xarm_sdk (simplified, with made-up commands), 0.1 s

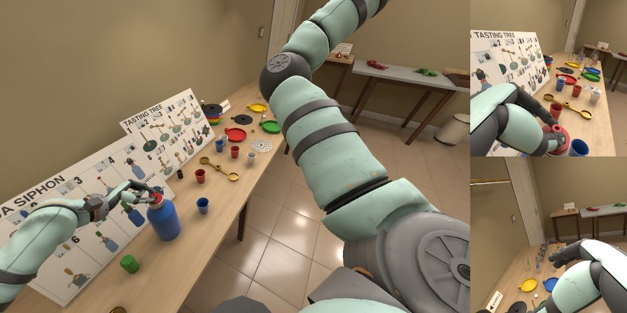R 500 -578 618, 80 24 -56, 29 -96 1, 81, tips 13 -10 103, 18 89 104, 3 90 105. L 480 -20 211, -26 -79 -56, -95 32 -1, 3, tips 13 -28 104, 13 -49 105, 6 -38 53. Base. Head -32 39. Camera 100 -46 644, 62 -41 -67, -52 -85 3
right.set_servo_cartesian([500.2, -578.4, 617.7, 179.0, -56.2, 17.6])
right.set_gripper_position(850)
right.move_thumb(12.6, -10.4, 103.3)
right.move_index(17.8, 89.0, 104.3)
right.move_middle(3.4, 89.6, 105.3)
left.set_servo_cartesian([479.7, -20.3, 210.7, -179.3, -56.2, -109.3])
left.set_gripper_position(28)
left.move_thumb(12.8, -28.0, 104.0)
left.move_index(13.2, -48.9, 105.3)
left.move_middle(5.5, -37.7, 52.6)
base.move(0.0, 0.0, 0.0)
head.move(-31.7, 38.6)

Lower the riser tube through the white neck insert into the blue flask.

right.set_servo_cartesian([500.1, -578.3, 617.8, 179.0, -56.2, 17.6])
right.move_thumb(12.6, -10.3, 103.3)
left.set_servo_cartesian([479.8, -19.3, 211.0, -179.3, -56.2, -109.3])
left.set_gripper_position(0)
left.move_thumb(14.4, -42.5, 98.9)
left.move_index(15.5, -34.6, 100.0)
left.move_middle(5.5, -37.2, 52.8)
